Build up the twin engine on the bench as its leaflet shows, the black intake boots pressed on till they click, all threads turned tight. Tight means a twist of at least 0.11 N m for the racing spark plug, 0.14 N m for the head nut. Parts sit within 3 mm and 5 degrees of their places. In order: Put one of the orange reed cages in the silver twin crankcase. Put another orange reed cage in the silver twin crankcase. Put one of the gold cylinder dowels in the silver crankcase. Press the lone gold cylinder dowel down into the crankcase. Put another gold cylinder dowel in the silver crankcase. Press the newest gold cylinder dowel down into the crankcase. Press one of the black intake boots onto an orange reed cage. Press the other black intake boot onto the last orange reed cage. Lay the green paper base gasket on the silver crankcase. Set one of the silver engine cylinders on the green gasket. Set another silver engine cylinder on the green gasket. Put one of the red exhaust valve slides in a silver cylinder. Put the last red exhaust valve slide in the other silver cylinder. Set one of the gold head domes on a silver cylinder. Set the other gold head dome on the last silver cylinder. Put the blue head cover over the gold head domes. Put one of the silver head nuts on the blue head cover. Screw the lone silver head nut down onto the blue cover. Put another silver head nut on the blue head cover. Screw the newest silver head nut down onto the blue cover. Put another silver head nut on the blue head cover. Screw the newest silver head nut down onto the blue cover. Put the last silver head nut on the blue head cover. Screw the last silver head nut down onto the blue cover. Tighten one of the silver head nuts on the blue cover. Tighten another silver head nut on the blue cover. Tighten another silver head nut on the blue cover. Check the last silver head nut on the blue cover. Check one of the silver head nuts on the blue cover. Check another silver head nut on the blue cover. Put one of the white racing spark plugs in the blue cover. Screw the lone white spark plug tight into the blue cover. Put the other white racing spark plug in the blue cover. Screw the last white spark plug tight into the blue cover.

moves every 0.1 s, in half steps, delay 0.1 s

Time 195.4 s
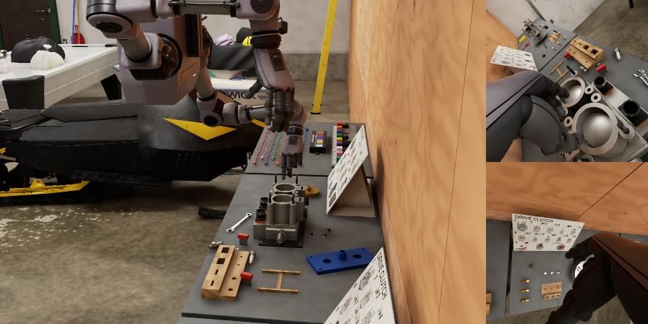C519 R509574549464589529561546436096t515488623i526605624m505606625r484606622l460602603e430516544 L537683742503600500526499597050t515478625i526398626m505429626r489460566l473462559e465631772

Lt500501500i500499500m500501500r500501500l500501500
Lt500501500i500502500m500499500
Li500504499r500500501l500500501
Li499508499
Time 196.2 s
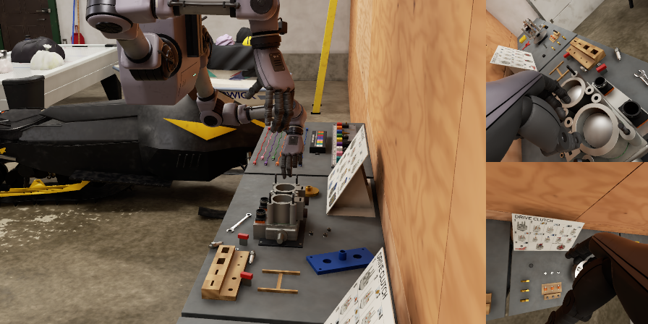C519 R508574548465589529561546436096t515488623i526605624m505606625r484606622l460602603e430516543 L536683741504600500526499597040t515477624i524413625m505429625r489460566l473462560e465631771

Li499511500 B494453500
Lt500502500i499511500 B493446500
Lt500490498i500504500m500505499r500500499l500500499 B492442500
Lt500501500i500499500m500501500 B492444500
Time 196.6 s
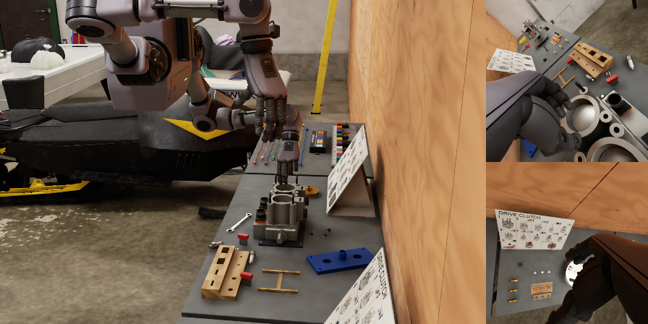C519 R501574525464589529561546436096t515488623i526605624m505606625r484606622l460602603e423516520 L529683718503600500526499597032t515476624i523427625m505430625r489460566l473462560e458631748

Lt500501500i500502500m500499500 B493452500
B494465500
Li500505500 B497481500
Lr500500501
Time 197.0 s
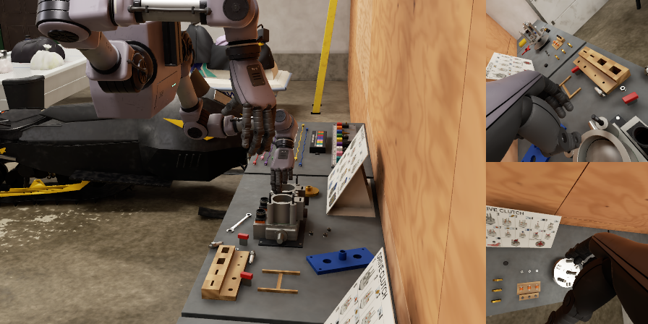C519 R496574510464589529561546436096t515488623i526605624m505606625r484606622l460602603e418516506 L524683702503600500526499597033t515477624i523428625m505430625r489460566l473462559e453631734

Li500501500
hold
hold
hold
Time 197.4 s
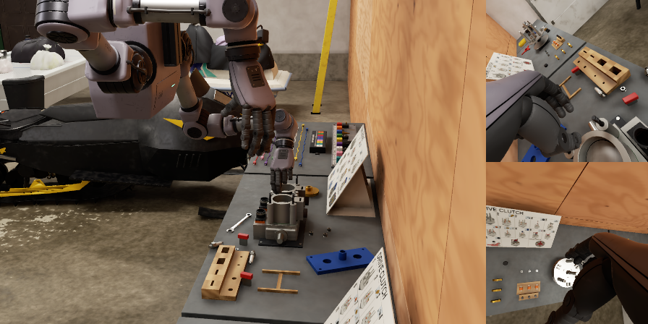C519 R497574510464589529561546436096t515488623i526605624m505606625r484606622l460602603e418516505 L524683703503600500526499597032t515477624i523430625m505429625r489460566l473462559e453631733

hold
L482488497500502500500
L461478493500504502500
L439482489500506502500
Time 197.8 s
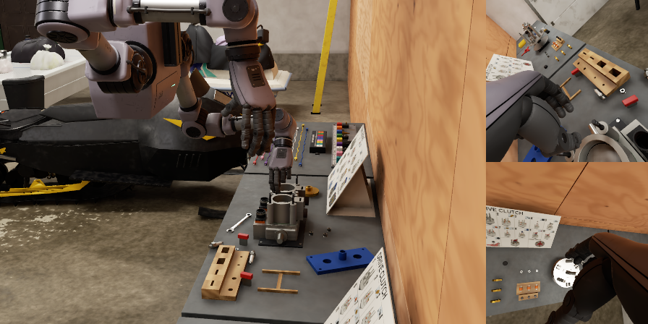C519 R497574510465589529561546436096t515488623i526605624m505606625r484606622l460602603e418516505 L522681702503600500527499596032t515477624i523430625m505429625r489460566l473462559e452631734

L425490486500506502500
L427496488500506502500
L439502489
L435520487498506502500
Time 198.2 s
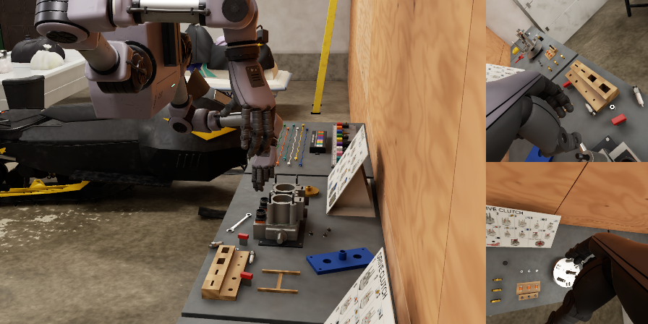C519 R497574510464589529561546436096t515488623i526605624m505606625r484606622l460602603e418516505 L507679700502600500531499595032t515477624i523430625m505429625r489460566l473462559e440628740

L425542486498508502500
L435570487500508502500
L457594491500506502500
L481606493500504502500
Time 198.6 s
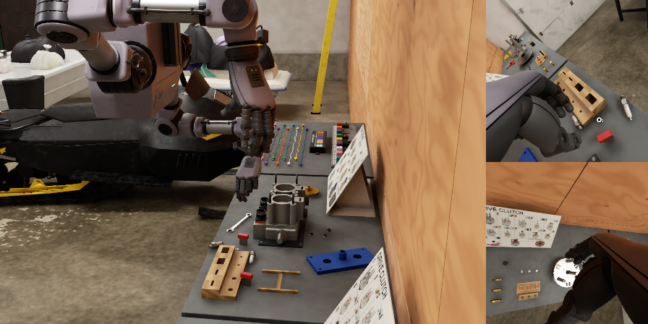C519 R497574510464589529561546436096t515488623i526605624m505606625r484606622l460602603e418516505 L493691697501600500536500593032t515477624i523430625m505429625r489460566l473462559e428629736

L496606498
L500588500500502500500
L500566500500504500500
L500536500502502500500
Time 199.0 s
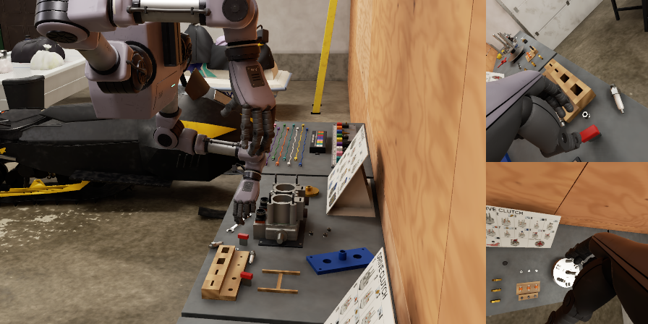C519 R497574510464589529561546436096t515488623i526605624m505606625r484606622l460602603e418516505 L492711697500600499538501593032t515477624i523429625m505429625r489460566l473462559e429636722

L500512500
hold
hold
hold
L500514502
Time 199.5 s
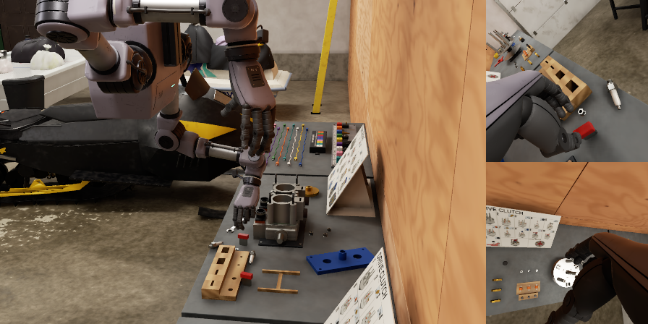C519 R497574510464589529561546436096t515488623i526605624m505606625r484606622l460602603e418516505 L492715697500600500538500593032t515477624i523429625m505429625r489460566l473462559e430638719

L500530502
L502536500
L502536500t500499500i500502500m500501500
L500532500t500496500i500505500m500505500
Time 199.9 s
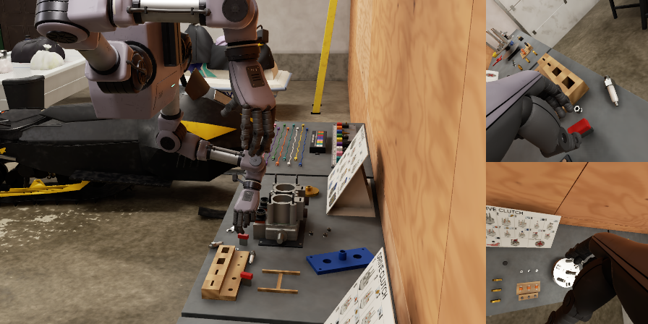C519 R497574510464589529561546436096t515488623i526605624m505606625r484606622l460602603e418516505 L492721697500600500538500593032t515477624i523430625m505429625r489460566l473462559e433639716

L500528500
L502518500t500496500i500505500m500505500
L500506500500500500500t500497500i500505500m500505500
Lt500497500i500505500m500505500
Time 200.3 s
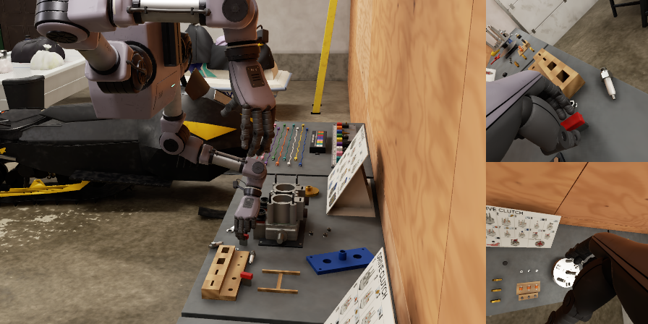C519 R497574510464589529561546436096t515488623i526605624m505606625r484606622l460602603e418516505 L492725697500600500538500593024t515473624i522434625m505434625r489460566l473462559e435640715

Lt500497500i500505500m500505500
Lt500496500i500505500m500505500
Li500505500m500505500
Lt500501500i499506500m500505500
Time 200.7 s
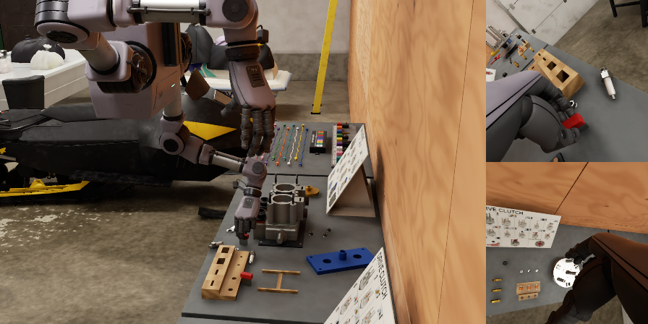C519 R497574510464589529561546436096t515488623i526605624m505606625r484606622l460602603e418516505 L492725697500600500538500593014t515470624i522440626m505440625r489460566l473462559e434640715

Lt500496499i500502499m500501499r500500499
L500498500t501488497i500504498m500503498r500500497l500500498
L500478500t502480494i500505497m500505497
L500454500i499507497m500507497r500500497l500500497
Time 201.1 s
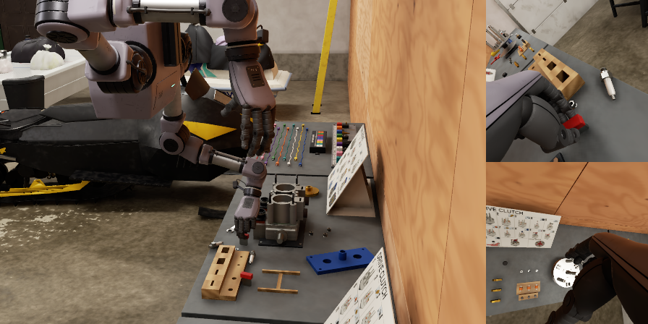C519 R497574510464589529561546436096t515488623i526605624m505606625r484606622l460602603e418516505 L492725697500600500538500593013t515470624i521442625m505442625r489460565l473462559e434640715

L500434502500494500500i499510497m500508497r500500497
L500420502500488500500t501484495m500509496r500500497l500500498
L500402502500482500500r500500497l500500498
L504388502498476500500m500508496r500500497l500500498
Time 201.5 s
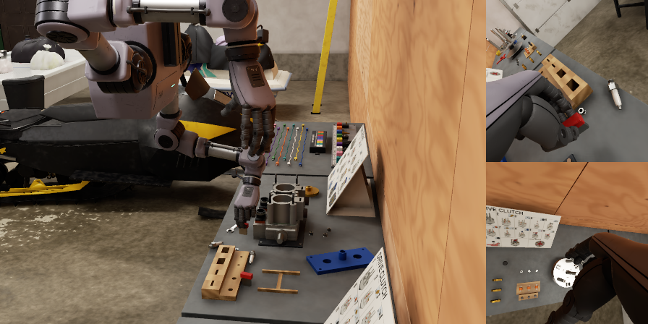C519 R497574510464589529561546436096t515488623i526605624m505606625r484606622l460602603e418516505 L492712697500600501534499594011t515468624i521442626m505442625r489460561l473462556e429637721

L515386509498466500500
L528396520498456500500r500499497l500499498
L547420535498446500500
L568446549498438500500
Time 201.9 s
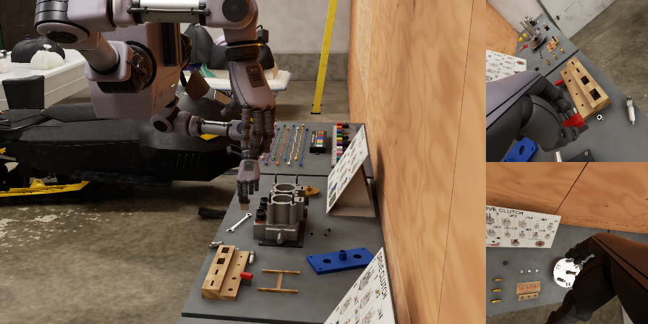C519 R497574510464589529561546436096t515488623i526605624m505606625r484606622l460602603e418516505 L495689699500600501511499599011t515468624i521442626m505442625r489460558l473462553e424624742

L581474558498434500500r500499499l500499499
L589490563498430500500
L591498567500430500500
L591500567500432498500i499510496r500499499l500499499
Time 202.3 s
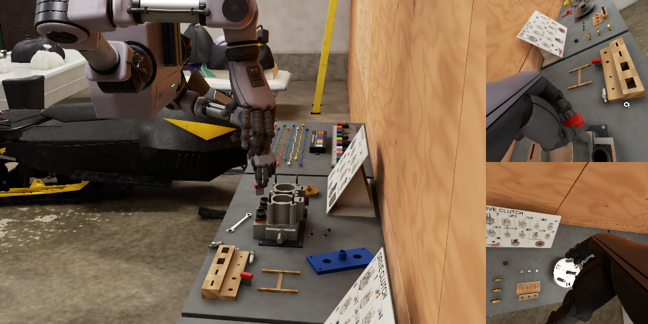C519 R497574510465589529561546436096t515488623i526605624m505606625r484606622l460602603e418516505 L510682710499600500465500594011t515468624i521442626m505442625r488458556l472461552e431610758

L593500567500430498500
L591502567502430498500
L591502567502432498500
L589502567502432498500
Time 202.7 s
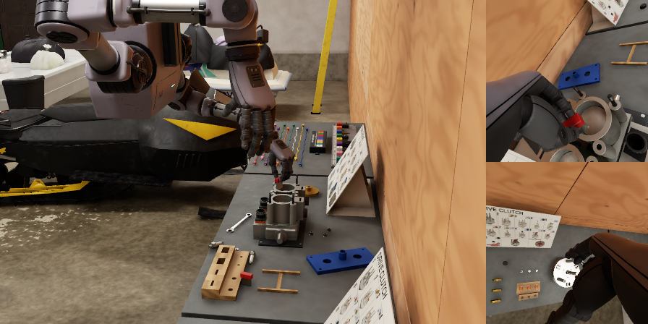C519 R497574510465589529561546436096t515488623i526605624m505606625r484606622l460602603e418516505 L529682724499600500425499566011t515468624i521442625m505442625r488457555l472460551e436612757

L581504560502438498500
L566508547502448498500
L545518533502462498500
L526524520502474500500
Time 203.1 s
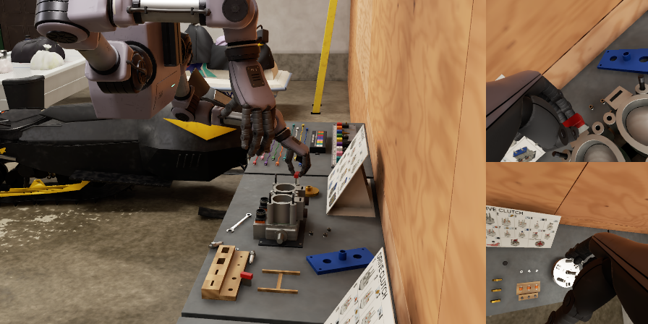C519 R497574510464589529561546436096t515488623i526605624m505606625r484606622l460602603e418516505 L546682736499600499404500527011t515468624i521442625m505442625r488457555l472460551e443621749

L511520509
hold
hold
hold
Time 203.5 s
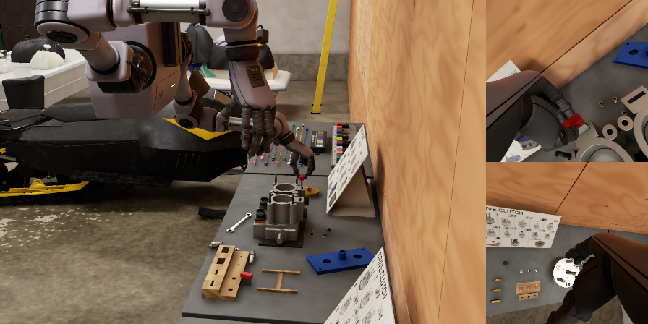C519 R497574510464589529561546436096t515488623i526605624m505606625r484606622l460602603e418516505 L549686739499600500401499516011t515468624i521442625m505442625r488457555l472460551e445625744

hold
L498502500503498490500
L492502501505498482500
L486506497506500475500
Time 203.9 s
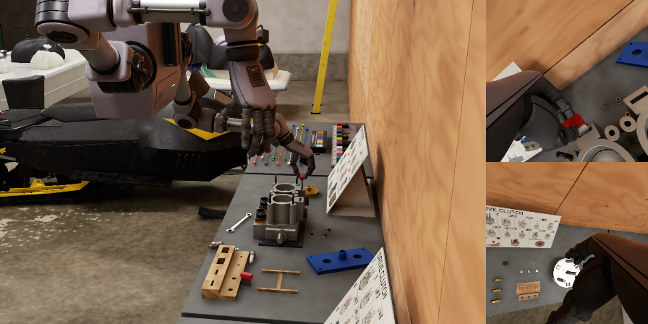C519 R497574510465589529561546436096t515488623i526605624m505606625r484606622l460602603e418516505 L549686739504600501401504515011t515468624i521442625m505442625r488457555l472460551e444625744

L488504499508500471500
L486506497508500469500
L486506499508500469500
L488506499506498473500
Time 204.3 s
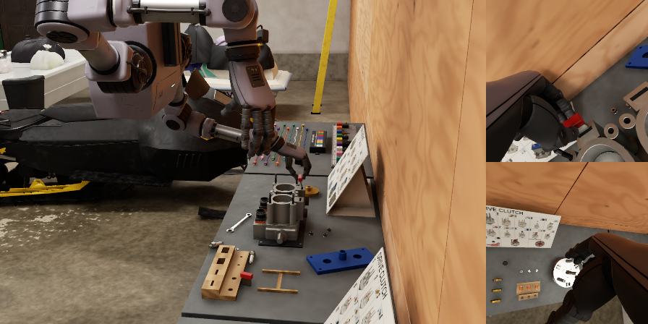C519 R497574510464589529561546436096t515488623i526605624m505606625r484606622l460602603e418516505 L547687739525597507404524516011t515468624i521442625m505442625r488457555l472460551e434626742

L492504497504498480500
L494504496503500488500
L498506500
L500506502
